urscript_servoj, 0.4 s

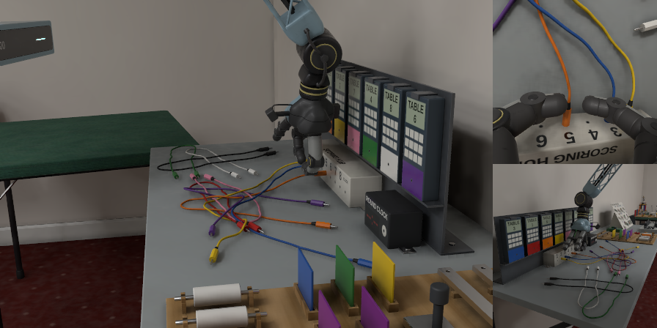R joints 16 66 27 86 -16 38 -96, 776 89 48, -9 25 -96, -26 93 27, 16, tips 0 -21 158, 30 125 156, 0 19 160, -30 122 159. Torso joints 628. Base. Camera 705 -1193 411, -5 96 -27, 100 4 -3
servoj([0.2835, 1.1519, 0.4676, 1.4985, -0.2808, 0.6708, -1.6668])
rq_move(228)
set_thumb([0.000, -0.021, 0.158])
set_index([0.030, 0.125, 0.156])
set_middle([0.000, 0.019, 0.160])
set_ring([-0.030, 0.122, 0.159])
set_torso([0.628])
set_base([0.000, 0.000, 0.0000])

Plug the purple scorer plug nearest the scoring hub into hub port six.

servoj([0.2886, 1.1472, 0.4679, 1.5105, -0.2811, 0.6665, -1.6685])
set_middle([0.000, 0.020, 0.160])
set_ring([-0.030, 0.126, 0.156])
set_base([0.000, 0.000, 0.0003])
